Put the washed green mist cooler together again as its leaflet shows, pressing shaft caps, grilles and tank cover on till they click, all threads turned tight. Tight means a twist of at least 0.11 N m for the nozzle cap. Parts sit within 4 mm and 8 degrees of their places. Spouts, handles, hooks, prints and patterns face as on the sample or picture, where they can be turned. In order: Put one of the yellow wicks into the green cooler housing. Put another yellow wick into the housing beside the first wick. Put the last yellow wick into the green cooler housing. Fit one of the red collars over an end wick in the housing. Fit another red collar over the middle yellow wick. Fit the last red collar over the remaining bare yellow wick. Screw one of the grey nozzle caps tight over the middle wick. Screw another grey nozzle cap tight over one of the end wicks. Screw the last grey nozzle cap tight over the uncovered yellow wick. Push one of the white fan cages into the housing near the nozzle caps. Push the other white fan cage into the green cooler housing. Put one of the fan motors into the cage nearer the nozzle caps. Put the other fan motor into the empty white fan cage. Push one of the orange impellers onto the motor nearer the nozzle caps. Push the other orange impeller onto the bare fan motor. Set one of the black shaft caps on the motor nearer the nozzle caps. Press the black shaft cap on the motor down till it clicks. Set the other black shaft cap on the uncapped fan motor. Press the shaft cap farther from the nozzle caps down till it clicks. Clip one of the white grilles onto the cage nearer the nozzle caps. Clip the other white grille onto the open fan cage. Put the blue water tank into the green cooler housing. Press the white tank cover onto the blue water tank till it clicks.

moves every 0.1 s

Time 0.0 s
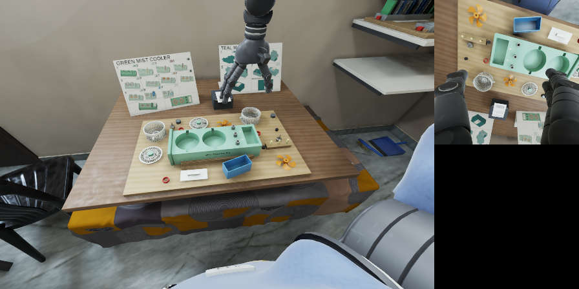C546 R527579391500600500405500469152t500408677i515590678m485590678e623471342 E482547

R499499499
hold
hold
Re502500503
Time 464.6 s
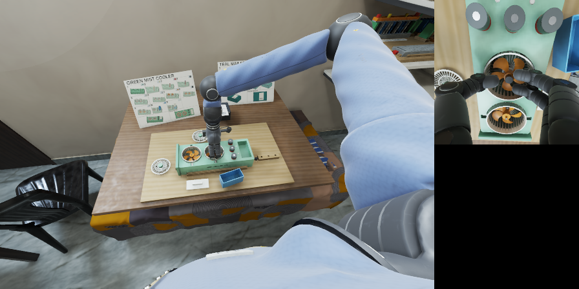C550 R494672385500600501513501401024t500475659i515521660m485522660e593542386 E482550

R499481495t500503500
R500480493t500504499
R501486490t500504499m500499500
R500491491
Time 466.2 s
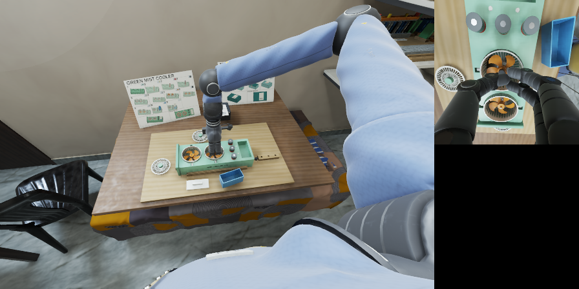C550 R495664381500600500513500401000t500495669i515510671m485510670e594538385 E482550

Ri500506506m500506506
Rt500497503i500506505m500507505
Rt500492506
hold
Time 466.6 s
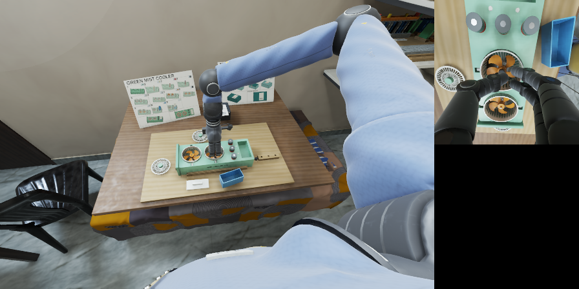C550 R495664381500600500513500401005t500491675i515518678m485518677e594538385 E482550

Rm500501501
R499502499
R499505499
R500507498
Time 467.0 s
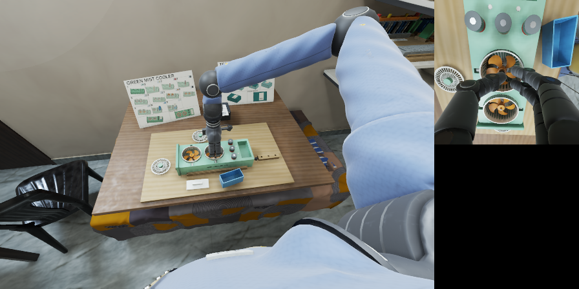C550 R495666381500600500513500401008t500488676i515518678m485519678e594539386 E482550

R500508498
R500508497
R500510496t500498502
R500512496t500496504
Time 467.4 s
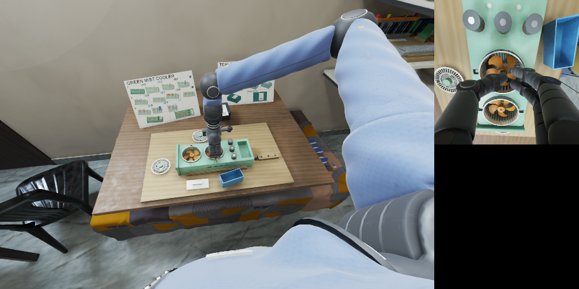C549 R495667382500600501513501401006t500490675i515518678m485519678e594541386 E482550

R500514496t500493505
Rt500491507
Rt500488508
Rt500485508
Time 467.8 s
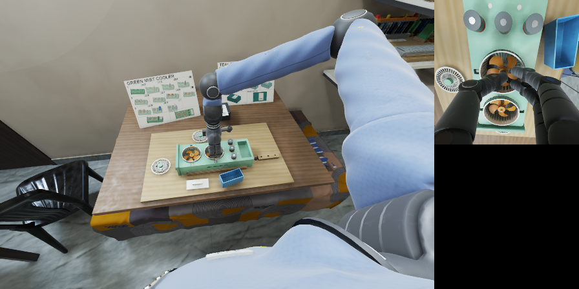C549 R495667382500600502513502401005t500491677i515518678m485519678e594541387 E482550

Rt500482507
Rt500481505
Rt500482504
Rt500483503
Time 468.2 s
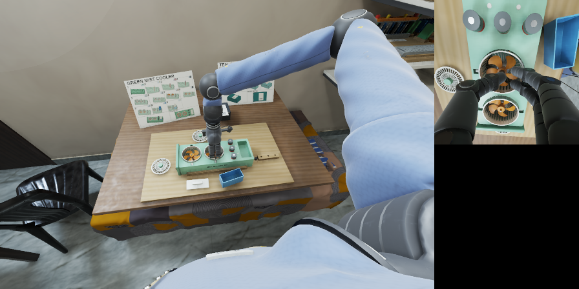C549 R495667382500600502513502401009t500487676i515518678m485519678e594541387 E482550

R501513497t500486503
R501509498t500489504
R500504499t500492506
R500498499t500495507
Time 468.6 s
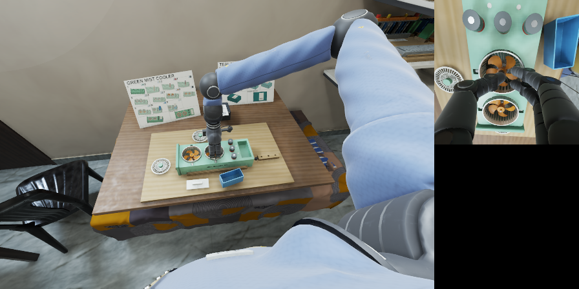C549 R495667382500600501513501401010t500486676i515518678m485519678e594541386 E482550

R500495499t500498506
R500495499t500501504
R500496498t500505500
R499497498t500507496
